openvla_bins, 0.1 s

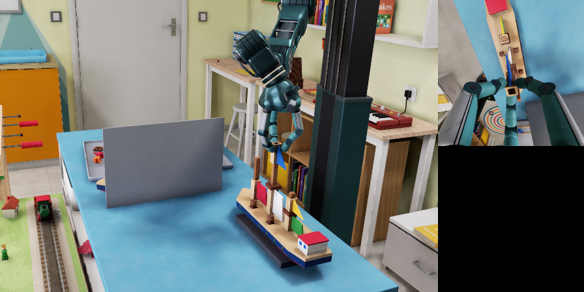R 141 -2 1143, -1 95 32, -93 -13 33, 19, tips 0 -18 152, 15 9 152, -15 9 152. Base. Camera 624, 3 -94 -34

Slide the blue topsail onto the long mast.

128 137 131 128 128 128 6 128 128 128 129 128 129 127 128 128 128 128 128
